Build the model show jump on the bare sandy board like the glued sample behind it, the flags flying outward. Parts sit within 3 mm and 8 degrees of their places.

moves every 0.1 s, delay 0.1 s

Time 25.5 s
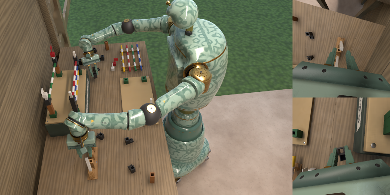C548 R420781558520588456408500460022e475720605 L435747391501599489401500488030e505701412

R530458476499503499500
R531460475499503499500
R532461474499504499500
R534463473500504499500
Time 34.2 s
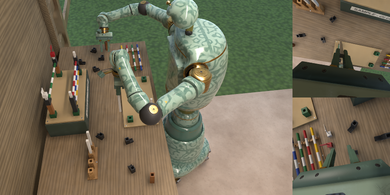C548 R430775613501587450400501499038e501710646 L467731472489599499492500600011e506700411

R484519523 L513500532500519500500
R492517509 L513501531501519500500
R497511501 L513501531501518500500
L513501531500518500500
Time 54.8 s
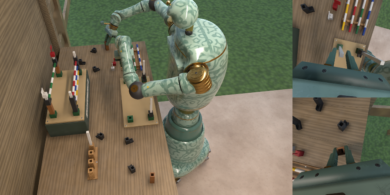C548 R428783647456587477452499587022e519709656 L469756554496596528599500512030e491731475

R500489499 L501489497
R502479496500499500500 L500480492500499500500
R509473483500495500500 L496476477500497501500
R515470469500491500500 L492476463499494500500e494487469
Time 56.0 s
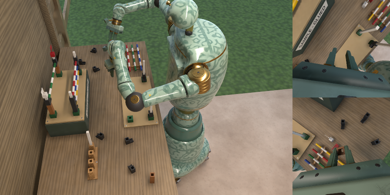C548 R443757611471587460417499556022e527704659 L458741514487597520584501555030e490717441

R523479455500481499500 L486496451498482499500
R523479455499481500500 L486497451498481499500
R522479455499481500500 L487498451499481498500
R522479455499480500500e479491492 L486498450499481498500
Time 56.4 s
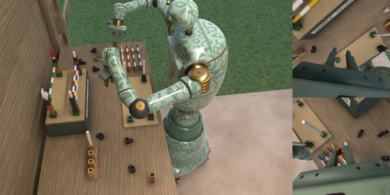C548 R452748592484587454405499531022e522703657 L452739492484598513565500576030e495712427

R522480455500481500500 L486499451498481498500
R522480457500482499500 L487500452498482498500
R521482459499483499500 L487500452499482498500
R519484463499486500500 L487501452499481498500e511500486
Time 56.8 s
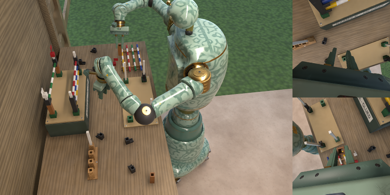C548 R462738570500587451400499500022e508698651 L445739468485599507538500592030e502709416

R515489473500491500500 L487502452499481499500
R509493483 L488502452499482499500
R504497492499499500500 L488503452499482498500
L488505453499482498500
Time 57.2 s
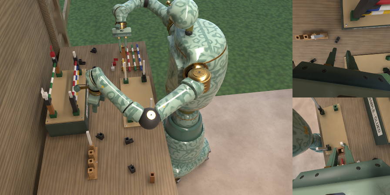C548 R468734560505587451401499489022e503697647 L438740447486599502511499599030e506709412

L487508455500484498500
L488511458500487499500
L492513472499493500500
L495513485
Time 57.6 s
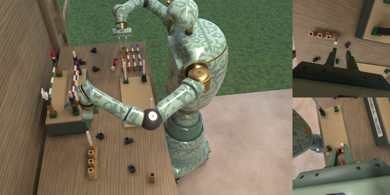C548 R468734559505587450401499489022e503697647 L433743430489599500490499599030e506709411

L498507495
L500502499
L500500500500500500500
hold
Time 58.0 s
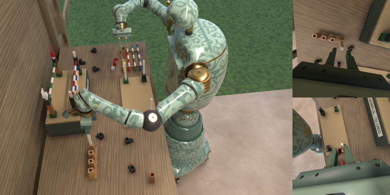C548 R468734559505587450401499489022e503697647 L432747426489599499488500599030e506711411

L500499501
hold
hold
hold
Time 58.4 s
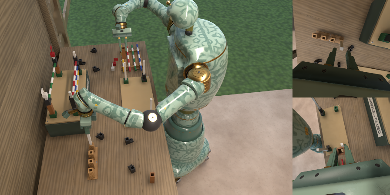C548 R468734559505587450401499489022e503697647 L432747426489599499488500599030e506711411

L501499501
hold
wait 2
R502501491
R503503483501500500500
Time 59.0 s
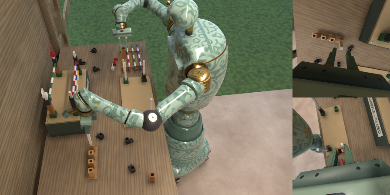C548 R468734559505587450401499489022e502697646 L432747426489599499488500599030e506711411

R502505482
R502506486
R502506493
R501505499
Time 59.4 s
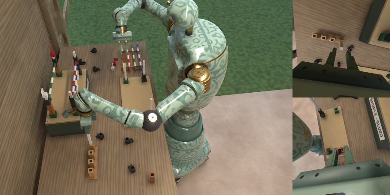C548 R468736552505587451401500489022e498697643 L432747426489599499488500599030e506711411

R500504501
R500504500
R501502500
hold
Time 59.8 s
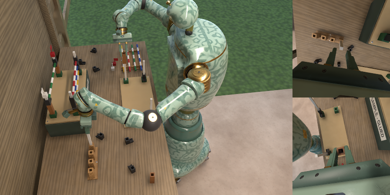C548 R468738552505587451401499489022e498698643 L432747426489599499488500599030e506711411

hold
hold
R500509500e501499501
R500520500
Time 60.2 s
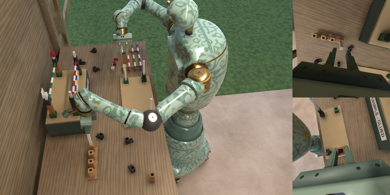C548 R468740552505587451401500489022e498698643 L432747426489599499488500599030e506711411

R500531500
R501540501 L500501500
R501543501 L499506500
R500543500 L499512500
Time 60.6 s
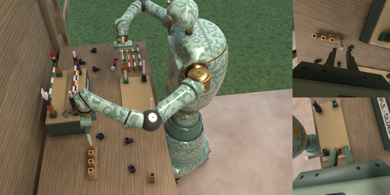C548 R469756552505587451401500488022e498704644 L432748426489599499488500599030e506712411

R500540500 L498517500
R501536500 L498521500
R500526500 L498518500
R500515501500500500500 L499512499
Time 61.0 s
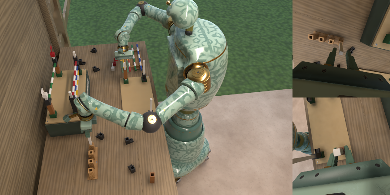C548 R468772552505587451401500488022e497710643 L430756426489599499488500599030e506716412

R501507501
L501501500
hold
R501500500500500500516 L500500500500500500476
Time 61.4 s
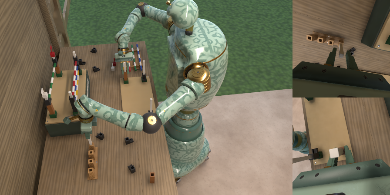C548 R469774553505587451401499488022e498711643 L430757426489599499488500599030e506717412

hold
hold
R500499500
R500497500 L501497501
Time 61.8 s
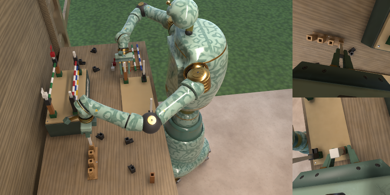C548 R469774553505587451401500488038e498711643 L430757426489599499488500599011e506717412

R500490504 L501489501
R497484510 L501477500
R487482518500503500500 L501461500
R477484523500507500500 L502451501
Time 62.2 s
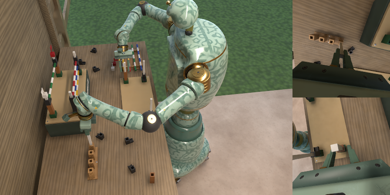C548 R467769555505587451401499489038e499710644 L430751426489599499488500599011e506714412

R472491521500512500500 L507454507
R472498518500516500500 L515462514
R473501516500518500500 L526477523500500500500
R473502516500518500500 L536490531
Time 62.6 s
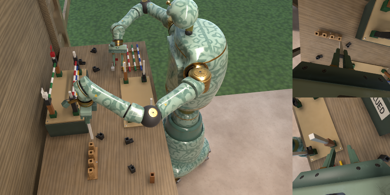C548 R455766565496587451400500508038e503708647 L435732430488599499488500599011e506704411

R472502516500518500500e501497501 L540498535
R472502516500518501500 L541500537
R473502515501518501500 L540501536
R472503516501518500500 L540503537
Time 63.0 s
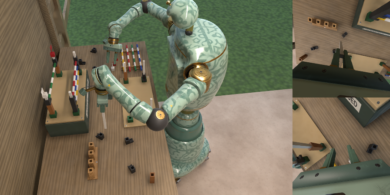C548 R442767572481587455407499538038e503708647 L454731447488599498488500599011e513700404

R472503516500518500500 L540506537
R473503516500518501500 L539509536
R474503516500518501500 L538512535
R473503517500518500500 L538515535
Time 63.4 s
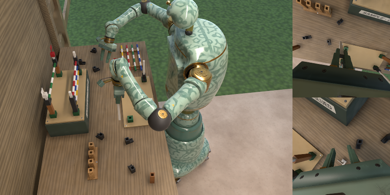C548 R430769580469587461421499561038e502708646 L471735462488599498488500599011e514698403

R473504517500518500500 L535519532
R473504517501518501500 L530520528
R473504516501518501500 L522517520
R474504517500518500500 L513512512
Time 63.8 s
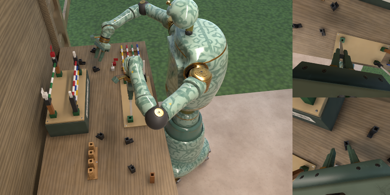C548 R419771586461587470438499578038e499709644 L483742473489599499488500599011e512699405

R474505517500519500500 L507507506
R474505517501518501500
R474506516501518501500
R475506517500518500500
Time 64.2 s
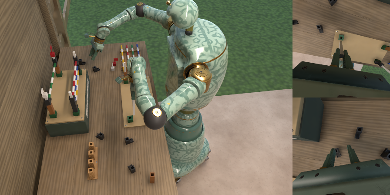C548 R406773595453587483465499594038e494711639 L485744475489599499488500599011e510701407

R475507517500518500500
R475508517500518501500
R474510517501517501500
R474512516501515500500
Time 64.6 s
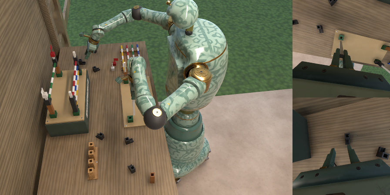C548 R397777602450587495488499599038e489713634 L485745475489599499488500599011e510701406

R479513511500509500500
R486511506
R494506502
R499501500501500501500
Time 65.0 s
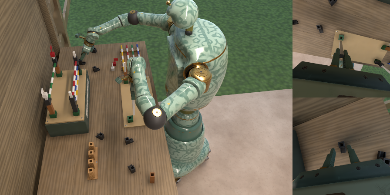C548 R389782606451587500499499600038e484716626 L485745475489599499488500599011e510701406

hold
R500499500
hold
L499500500
L491502498
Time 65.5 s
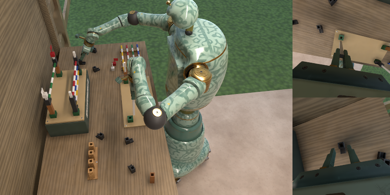C548 R389782606450587501499498600038e484717625 L485745475489599499488500599011e510701406

L483505496500499500500
L485510497
L492513498
L497510499
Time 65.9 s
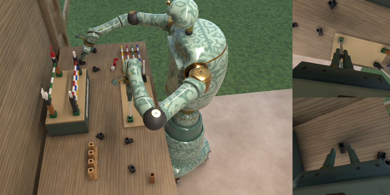C548 R388782606450587501499498600038e484717625 L479748474490599499487500599011e510705407

L500505500
L501504500
L501504500
hold
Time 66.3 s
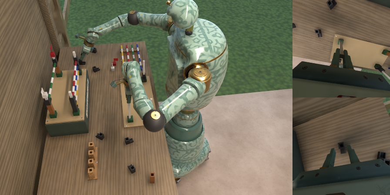C548 R389782606450587501499498600038e484717625 L479751474489599499487499599011e510706407

hold
hold
L501497500
L503491500
L509487502
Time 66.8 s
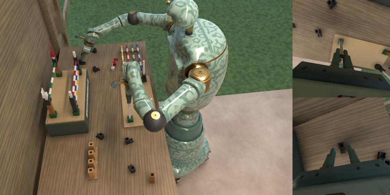C548 R389782606450587501499498600038e484717625 L479750474489599499487499599011e510706407

L515487503
L515490502
L511493502
L505496501
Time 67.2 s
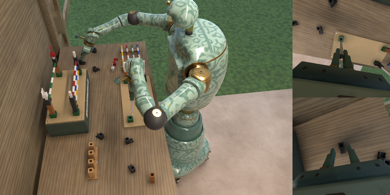C548 R389782606450587501499498600038e484717625 L484745475489599499487500599011e510701406

hold
hold
hold
L491502499500501500500
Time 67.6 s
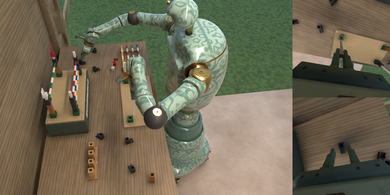C548 R389782606450587501499498600038e484717625 L485744475489599499487500599011e510700406

L483506497
L485511498
L492513499e499515501
L497509499
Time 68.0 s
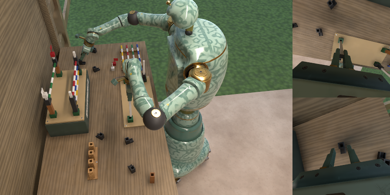C548 R388782606450587501499498600038e484717625 L479748474490599499488500599011e509705407

L500505500
L501504500
L501505500
hold
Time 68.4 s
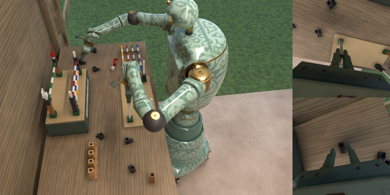C548 R389782606450587501499498600038e484717625 L479751474489599499488500599011e510707407

hold
hold
L501497500
L503491500
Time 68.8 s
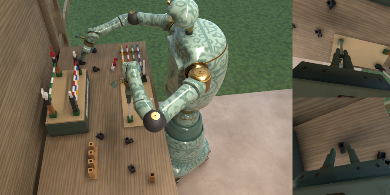C548 R389782606450587501499498600038e484717625 L479751474489599499488500599011e510707407

L509487501
L515487502
L514489503
L510493502
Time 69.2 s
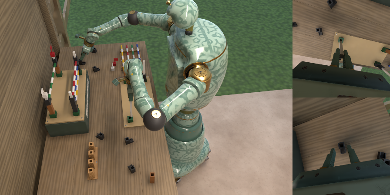C548 R389782606450587501499498600038e484717625 L483746475489599499488500599011e510702407

L506497501
hold
hold
hold
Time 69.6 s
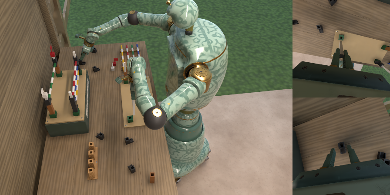C548 R389782606450587501499498600038e484717625 L485744475489599499488500599011e510701407

L490502498
L481505497500499500500
L484510497
L491513498
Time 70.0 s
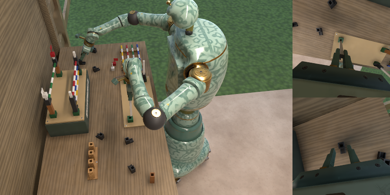C548 R389782606450587501499498600038e484717625 L480746474490599499487500599011e510702407

L497510499
L500506500
L501504500
L501504500
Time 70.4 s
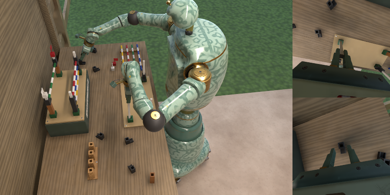C548 R389782606450587501499498600038e484717625 L478750474489599499487500599011e510706407

hold
hold
L500502500
hold
L501501500
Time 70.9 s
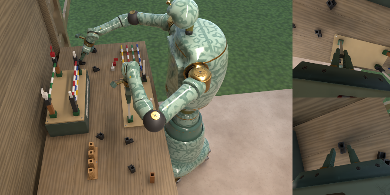C548 R389782606450587501499498600038e484717625 L478751474489599499487500599011e509707407

L501497500
L503491500
L510487502
L516487503
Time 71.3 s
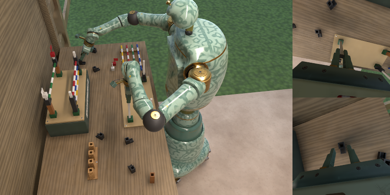C548 R389782606450587501499498600038e483717625 L479749474489599499487500599011e510705407

L515490502
L511493502
L506497501
hold
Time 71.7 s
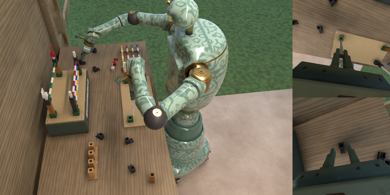C548 R389782606450587501499498600038e484717625 L485745475489599499487500599011e510701407

L501499500
hold
L499500500
L491502499500501500500
L484505497
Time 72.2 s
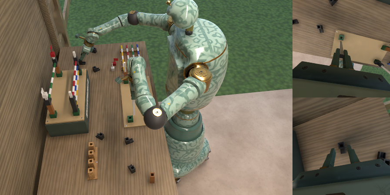C548 R389782606450587501499498600038e484717625 L484745475489599499487500599011e510701407

L486510497
L493512499
L497510500
L500506500
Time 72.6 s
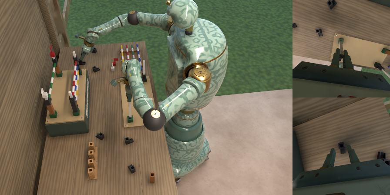C548 R389782606450587501499498600038e484717625 L479748474490599499488500599011e509704407

L501504500
L501504500
hold
hold
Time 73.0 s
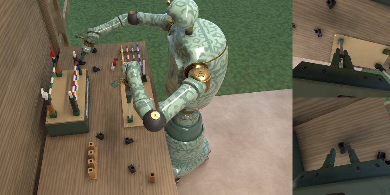C548 R389782606450587501499498600038e484717625 L479751474489599499488500599011e510706407

hold
R498505500 L500506499
R494511500 L499512499501500499500e501514500
R491516499 L499512499
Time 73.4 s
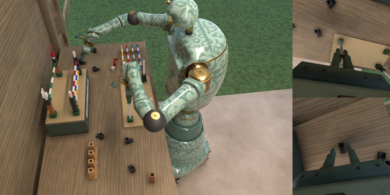C548 R388783606450587501499498600038e483717625 L479752474489599499488500599011e510707407

R490518499 L499509499
R492515500 L501505500
R496511501
R498505501
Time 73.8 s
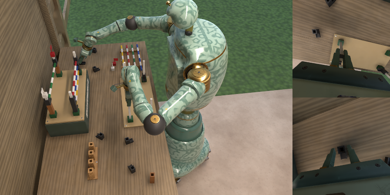C548 R384790606450587501498498600038e480722618 L479756474490600500488499599011e510712407

hold
hold
R501499500499501500476 L500499500500500500519
hold
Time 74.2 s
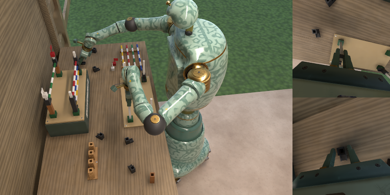C548 R384791606450587501499498600038e480723616 L479756474490600500488499599011e510712407

R501499500500500500500
hold
R500498500 L501498500
R500490500 L502490500
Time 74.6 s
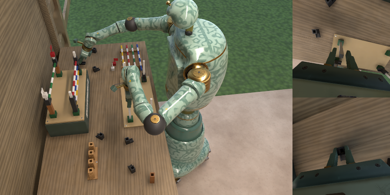C548 R384791606450587501499499600022e480723616 L479756474490600500488499599030e510711407

R502479498 L502481499
R511467493500504500500 L503475493500496501500
R520461488500509500500e508471524 L504473486499492502508
R526459484500514500500 L504479481499488504500
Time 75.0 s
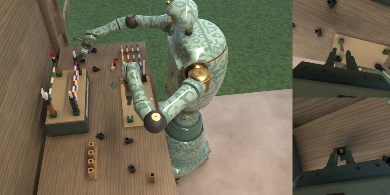C548 R386781604450586503503499600022e482714624 L479748472489599499484499599030e512704405

R527463483500517499500 L502489479499485505500
R528466482500519499500 L501494477498483504500
R529468482500519499500 L501496477498482504500
R532470481500519499500 L502497477498483504500
